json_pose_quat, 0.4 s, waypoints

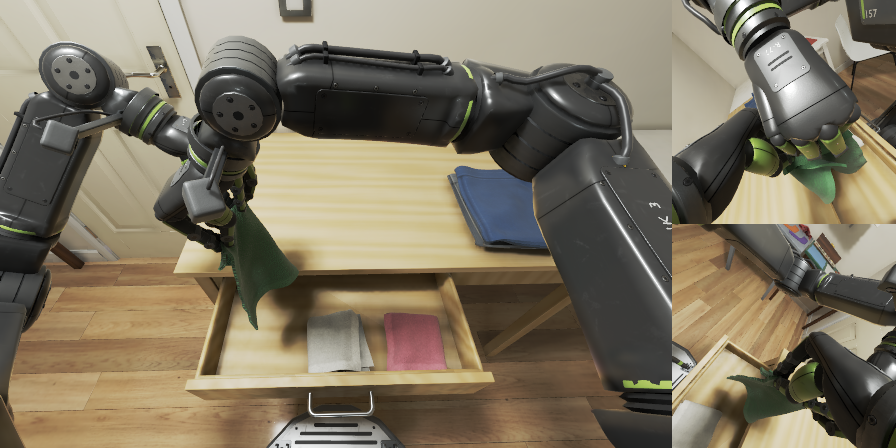R 337 168 1039, 6 -9 -99, -1 100 -9, 0, tips 14 34 124, 22 46 124, 7 47 125, -13 47 122, -28 49 109. L 411 155 1041, -8 -18 -98, -1 98 -18, 0, tips 16 -36 124, 21 -51 126, 2 -48 126, -13 -47 122, -28 -49 109. Base. Head 0 49. Camera 101 2 1347, 66 0 -75, 0 -100 0
{"right": {"position": [0.337, 0.168, 1.039], "rotation": [0.032, -0.009, 0.998, -0.046], "gripper": 0.000, "thumb": [0.014, 0.034, 0.124], "index": [0.022, 0.046, 0.124], "middle": [0.007, 0.047, 0.125], "ring": [-0.013, 0.047, 0.122], "little": [-0.028, 0.049, 0.109]}, "left": {"position": [0.411, 0.155, 1.041], "rotation": [0.039, -0.001, -0.995, 0.088], "gripper": 0.000, "thumb": [0.016, -0.036, 0.124], "index": [0.021, -0.051, 0.126], "middle": [0.002, -0.048, 0.126], "ring": [-0.013, -0.047, 0.122], "little": [-0.028, -0.049, 0.109]}, "base": [0.000, 0.000, 0.000], "head": [0.001, 0.852]}

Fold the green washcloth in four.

{"right": {"position": [0.383, 0.183, 1.047], "rotation": [0.035, -0.009, 0.998, -0.042], "thumb": [0.020, 0.068, 0.107], "index": [0.018, 0.028, 0.115], "middle": [0.005, 0.038, 0.119], "ring": [-0.013, 0.048, 0.122]}, "left": {"position": [0.456, 0.170, 1.049], "rotation": [0.036, -0.001, -0.996, 0.084], "thumb": [0.020, -0.073, 0.105], "index": [0.019, -0.028, 0.115], "middle": [0.005, -0.038, 0.120]}, "head": [0.000, 0.852]}
